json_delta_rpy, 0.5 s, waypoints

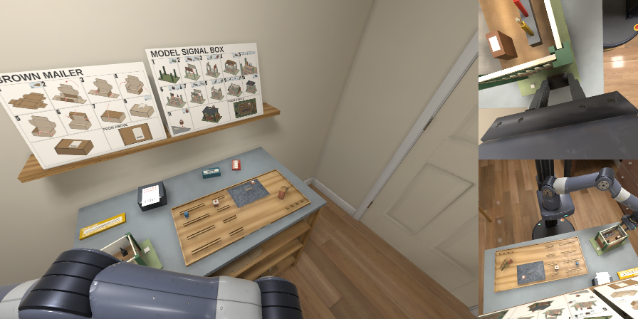R 406 469 53, 7 -35 -93, -98 -19 0, 38. Base. Camera 16 112 755, 68 -39 -62, -50 -87 0

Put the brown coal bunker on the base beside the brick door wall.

{"arm": {"position": {"x": 0.0, "y": 0.0, "z": -10.0}, "rotation": {"roll": -1.6, "pitch": -0.1, "yaw": 0.3}, "grip": 0.27}, "base": {"forward": -0.1, "left": 0.0, "turn_left": 0.0}}
